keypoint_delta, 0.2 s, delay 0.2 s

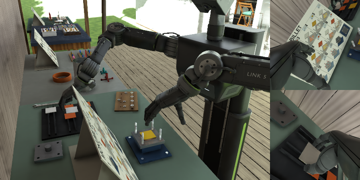R -281 534 948, -1 100 0, -94 -1 -33, 47, tips 13 10 105, 20 70 106, 6 69 106, -8 35 51, -18 34 46. L 88 376 599, 0 100 0, 99 0 -13, 81, tips 13 10 103, 18 -89 104, 3 -90 105, -11 -90 102, -24 -88 86. Base. Camera 619, 0 42 91, 100 0 0

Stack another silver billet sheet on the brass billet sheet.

R606465478489500496516502505t500504500i500499500m500498500r500499501l500500500 L500500500 B500500500
